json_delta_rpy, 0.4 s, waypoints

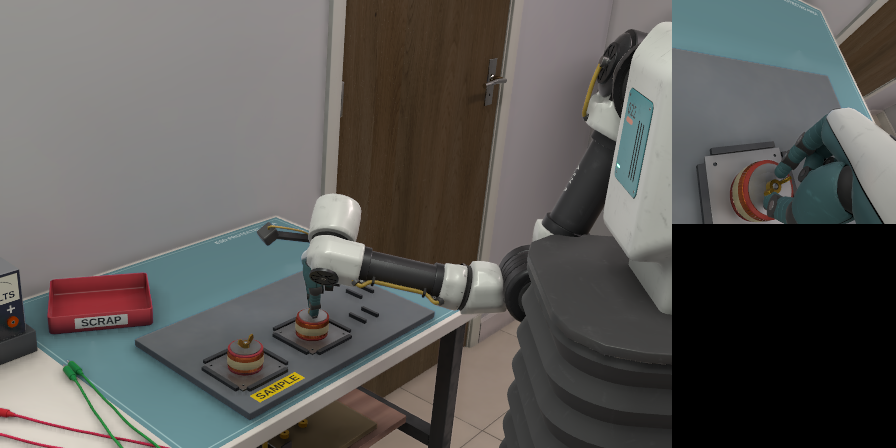R 444 -330 72, 0 1 -100, 18 -98 -1, 6, tips 15 31 124, 15 61 125, 6 44 74, -10 40 66, -21 39 59. Base. Camera 370 887 719, 3 -93 -38, -100 -6 5

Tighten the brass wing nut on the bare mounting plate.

{"arm": {"position": {"x": 1.4, "y": -0.5, "z": 0.4}, "rotation": {"roll": -0.6, "pitch": 0.5, "yaw": -20.7}, "grip": 0.03, "thumb": {"thumb_x": 1.0, "thumb_y": 3.3, "thumb_z": -0.1}, "index": {"index_x": -0.6, "index_y": -0.3, "index_z": -0.1}, "middle": {"middle_x": 0.0, "middle_y": 0.0, "middle_z": 0.6}, "ring": {"ring_x": 0.0, "ring_y": 0.0, "ring_z": 0.1}, "little": {"little_x": 0.2, "little_y": 0.0, "little_z": 0.1}}, "base": {"forward": 0.1, "left": -0.1, "turn_left": 0.0}}
